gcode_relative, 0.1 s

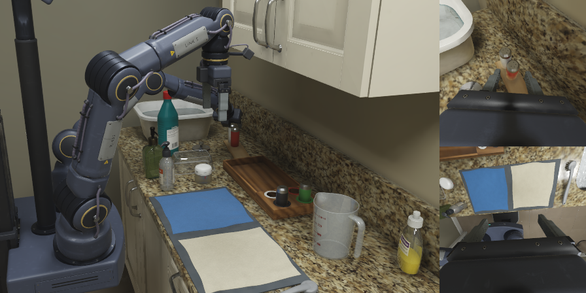R 413 -167 379, 0 0 -100, 0 -100 0, 110. L 728 464 117, 48 60 -64, 78 -62 1, 54. Base. Camera 3 -1282 717, 34 88 -35, 94 -35 2

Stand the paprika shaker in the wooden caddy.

T2 G91 G1 X5.1 Y5.6 Z-8.8
